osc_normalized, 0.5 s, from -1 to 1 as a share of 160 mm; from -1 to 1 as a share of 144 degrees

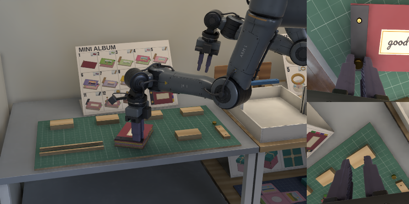R 278 -261 191, 17 0 -99, -99 0 -17, 22. L 448 141 53, 0 0 -100, -16 -99 0, 15. Base. Camera 80 1380 702, 23 -90 -37, -97 -24 -1

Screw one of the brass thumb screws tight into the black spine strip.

[0.000, 0.000, 0.000, 0.000, 0.000, 0.000, 0.54, 0.003, 0.001, -0.001, 0.000, 0.000, -0.439, 0.79, 0.000, 0.000, 0.000]
